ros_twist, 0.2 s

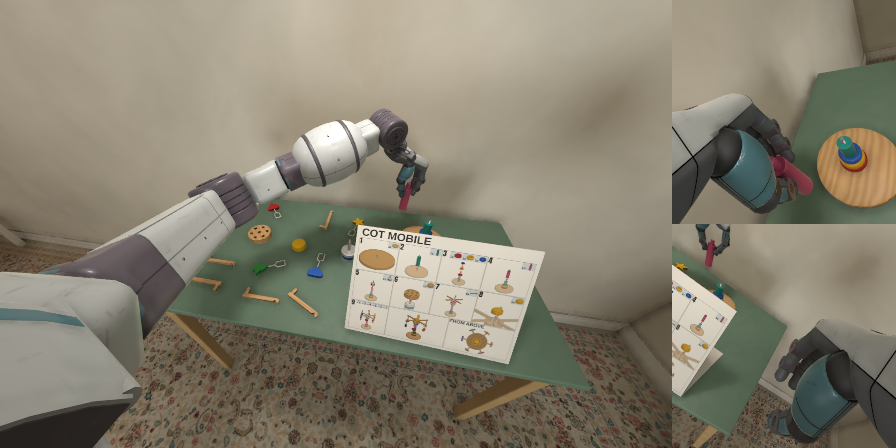R 618 -409 362, 0 0 -100, 92 38 0, 38, tips 21 29 153, 34 87 154, 9 87 154. L 903 156 213, 1 1 -100, -88 48 0, 19, tips 21 -38 153, 33 -77 154, 9 -77 154. Base. Head 30 42. Camera 218 42 646, 64 37 -67, 50 -87 0

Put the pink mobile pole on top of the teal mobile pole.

right_twist: {linear: {x: 0.000, y: 0.000, z: 0.000}, angular: {x: 0.00, y: 0.00, z: 0.00}}
right_gripper: {position: 0.038}
right_thumb: {thumb_x: 0.000, thumb_y: 0.000, thumb_z: 0.000}
right_index: {index_x: 0.000, index_y: 0.000, index_z: 0.000}
right_middle: {middle_x: 0.000, middle_y: 0.000, middle_z: 0.000}
left_twist: {linear: {x: 0.052, y: -0.196, z: 0.023}, angular: {x: -0.04, y: 0.00, z: -0.07}}
left_gripper: {position: 0.004}
left_thumb: {thumb_x: 0.000, thumb_y: 0.000, thumb_z: 0.000}
left_index: {index_x: 0.000, index_y: 0.000, index_z: 0.000}
left_middle: {middle_x: 0.000, middle_y: 0.000, middle_z: 0.000}
cmd_vel: {linear: {x: 0.000, y: 0.000}, angular: {z: 0.00}}
head: {pan: 0.00, tilt: 0.00}
